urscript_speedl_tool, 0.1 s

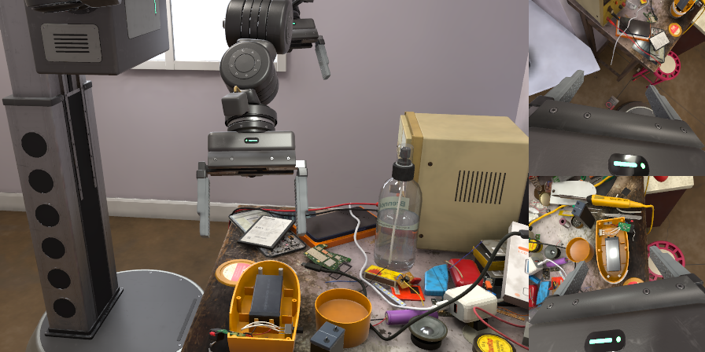R -15 297 563, 2 80 -60, -100 0 -4, 110. L 73 198 1055, 22 79 -58, -93 0 -36, 110. Camera 412, 0 38 93, 100 0 0

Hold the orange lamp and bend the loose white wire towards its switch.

speedl(in_tool([-0.011, 0.028, -0.106, 0.21, 0.01, -0.27]), a=5) # right
rq_move(0) # right
speedl(in_tool([0.000, 0.000, 0.000, 0.00, 0.00, 0.00]), a=5) # left
rq_move(0) # left
